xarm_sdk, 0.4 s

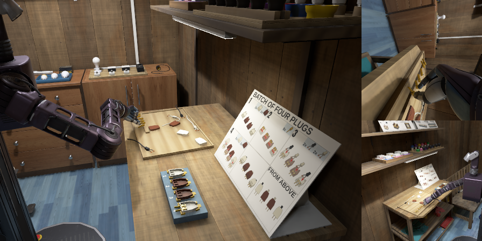R 498 114 41, 70 -6 -71, 14 99 6, 2, tips 13 29 105, 13 50 105, 6 36 62, -8 34 56, -18 33 50. Base. Camera 270 -1044 587, 33 85 -42, 93 -37 -2
arm.set_servo_cartesian([497.9, 113.8, 41.1, 175.1, 44.6, 168.3])
arm.set_gripper_position(18)
arm.move_thumb(12.8, 29.0, 104.9)
arm.move_index(13.5, 50.1, 105.3)
arm.move_middle(5.6, 36.5, 62.4)
arm.move_ring(-8.1, 33.6, 55.6)
arm.move_little(-17.9, 32.8, 49.9)
base.move(0.0, 0.0, 0.0)

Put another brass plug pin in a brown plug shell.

arm.set_servo_cartesian([497.3, 113.7, 25.6, 175.1, 44.5, 168.8])
arm.set_gripper_position(21)
arm.move_thumb(12.7, 29.2, 104.8)
arm.move_index(13.4, 49.7, 105.9)
arm.move_middle(5.5, 36.5, 61.6)
arm.move_ring(-8.1, 33.7, 54.7)
arm.move_little(-17.8, 32.9, 49.5)
base.move(-0.1, -0.1, 0.0)
